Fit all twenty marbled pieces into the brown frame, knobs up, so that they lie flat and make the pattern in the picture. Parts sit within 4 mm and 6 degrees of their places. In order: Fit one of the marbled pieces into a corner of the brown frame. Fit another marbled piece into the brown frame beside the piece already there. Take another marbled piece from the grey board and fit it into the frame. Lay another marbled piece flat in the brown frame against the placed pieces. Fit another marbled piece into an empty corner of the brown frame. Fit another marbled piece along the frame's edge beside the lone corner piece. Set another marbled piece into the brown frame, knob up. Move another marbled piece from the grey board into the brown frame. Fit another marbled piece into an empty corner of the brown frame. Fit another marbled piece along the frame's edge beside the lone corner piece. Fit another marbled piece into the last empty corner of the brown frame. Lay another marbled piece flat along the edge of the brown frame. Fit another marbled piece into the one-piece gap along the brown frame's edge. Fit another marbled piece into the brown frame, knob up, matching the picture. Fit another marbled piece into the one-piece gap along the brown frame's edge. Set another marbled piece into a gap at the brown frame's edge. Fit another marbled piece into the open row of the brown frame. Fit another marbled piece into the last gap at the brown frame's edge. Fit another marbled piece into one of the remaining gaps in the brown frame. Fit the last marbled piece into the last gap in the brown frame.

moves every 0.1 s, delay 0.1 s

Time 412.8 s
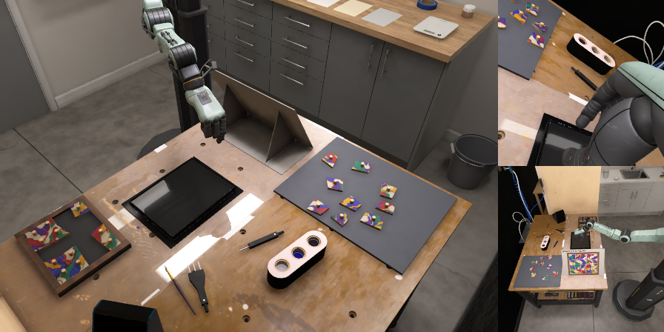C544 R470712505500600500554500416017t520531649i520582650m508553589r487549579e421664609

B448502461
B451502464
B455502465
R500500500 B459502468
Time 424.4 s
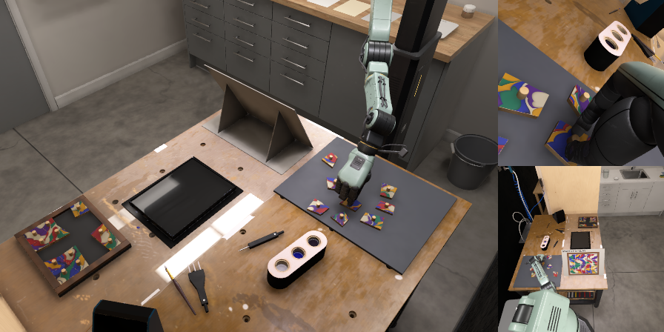C544 R584750467500600500434500425002t519539649i522567651m508553589r487549579e614683577

R500489500r500500498
R500481500
R500477500
R500485500
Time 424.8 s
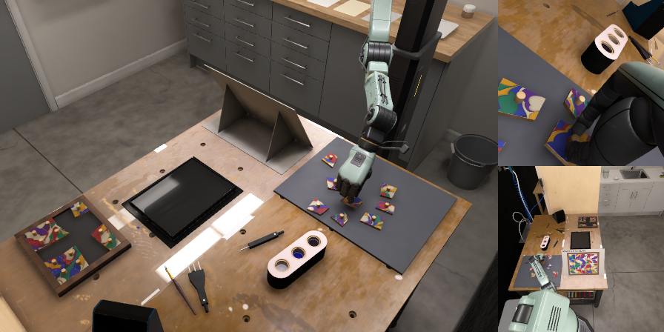C544 R584744467500600500434500425002t520539648i522567650m508553586r487549577e615684578

R500495500
hold
hold
R493494502
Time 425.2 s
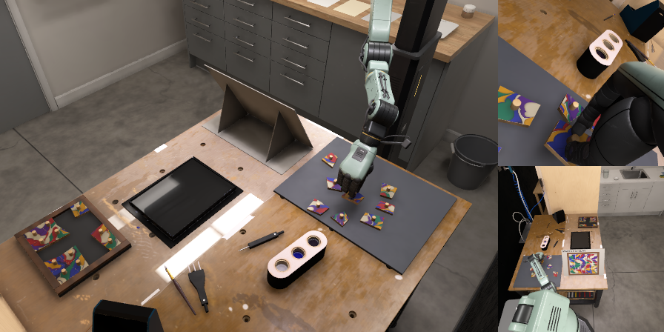C544 R584741467500600500434500425002t520539648i522567650m508553586r487549577e615684578

R484487504
R474483507500501500500
R465481510500502500500
R454479513500502500500
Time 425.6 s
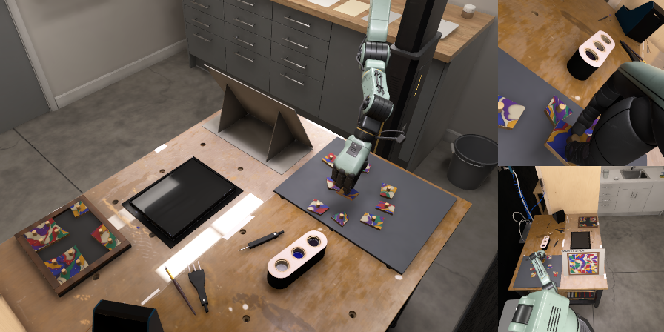C544 R575735469500600500433500426002t520539648i522567650m508553586r487549577e609684579

R447478516500502500500
R444478518500503500500
R443478519
R444479521501502500500
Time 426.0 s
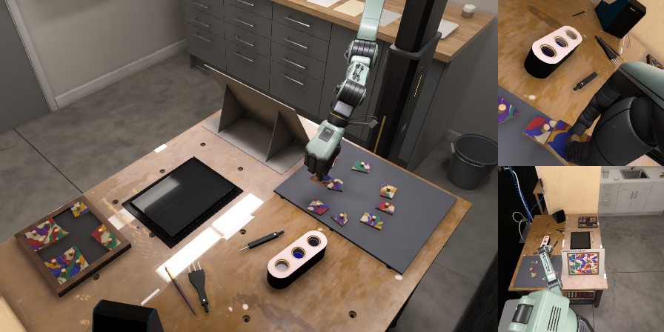C544 R551726477500600499430500428002t520539648i522567650m508553586r487549577e598682582

R444480522501502500500
R445482524500502500500
R445482526500502500500
R446484527500502500500
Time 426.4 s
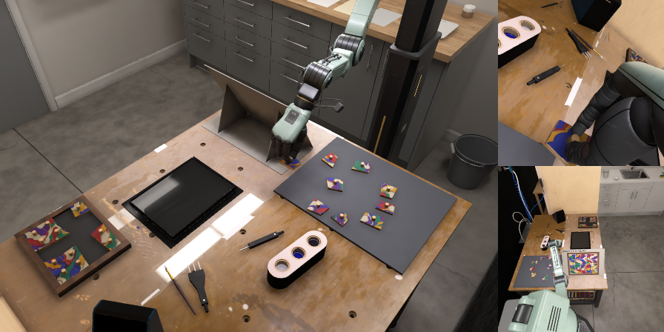C544 R526717487500600500428500430002t520539648i522567650m508553586r487549577e585678585

R446484528
R447485530500501501500
R447486532500501501500
R448488534500501500500
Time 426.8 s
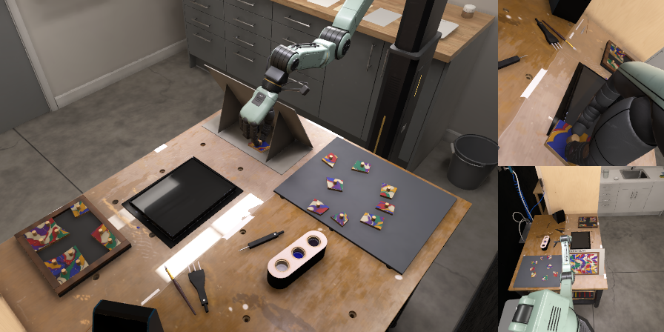C544 R502710500500600500427500432002t520539648i522567650m508553586r487549577e572673590

R449489536500501500500
R451490538
R452491539500501501500
R454492541
